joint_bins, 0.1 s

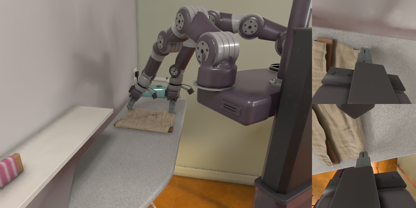R joints -33 69 2 82 1 21 -14, 464 78 931, 7 6 -100, 72 -70 1, 1. L joints -2 60 47 32 -52 29 92, 627 253 933, 36 37 -86, 72 -70 1, 2. Torso joints 886. Base. Camera -446 689 1410, 81 -46 -37, -49 -87 0

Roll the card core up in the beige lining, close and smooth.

122 119 128 135 128 130 134 0 133 113 130 143 136 125 116 0 128 128 128 128
